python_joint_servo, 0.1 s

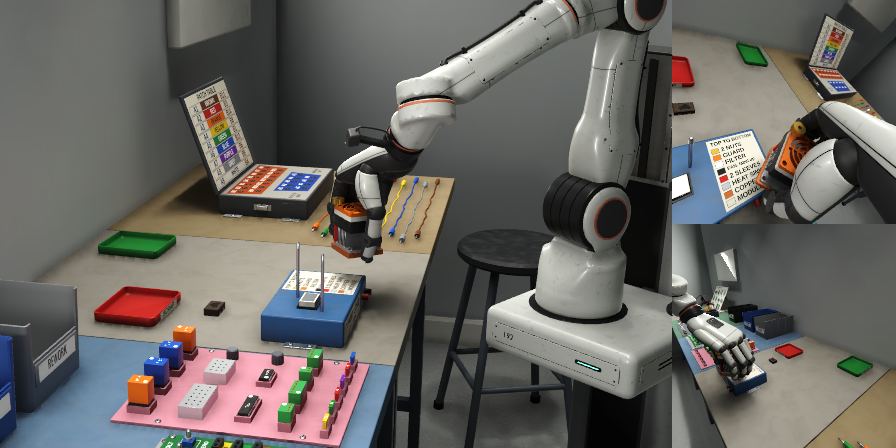R joints 15 -14 130 -63 79 88, 393 -227 927, 8 -2 -100, -28 -96 -1, 60, tips 22 27 176, 30 108 178, 6 109 178, -18 107 173, -39 106 155. Torso joints 387. Base. Camera 1483 868 1434, -66 -69 -29, -73 69 1
arm.servo_j([0.262, -0.239, 2.262, -1.099, 1.370, 1.538])
arm.gripper.move(0.060)
arm.move_thumb(0.022, 0.027, 0.176)
arm.move_index(0.030, 0.108, 0.178)
arm.move_middle(0.006, 0.109, 0.178)
arm.move_ring(-0.018, 0.107, 0.173)
arm.move_little(-0.039, 0.106, 0.155)
torso.move(0.387)
base.move(0.000, 0.000, 0.000)

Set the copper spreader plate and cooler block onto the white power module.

arm.servo_j([0.230, -0.196, 2.147, -1.121, 1.514, 1.512])
arm.gripper.move(0.045)
arm.move_thumb(0.022, 0.061, 0.168)
arm.move_index(0.029, 0.090, 0.175)
arm.move_middle(0.006, 0.099, 0.176)
arm.move_ring(-0.017, 0.102, 0.172)
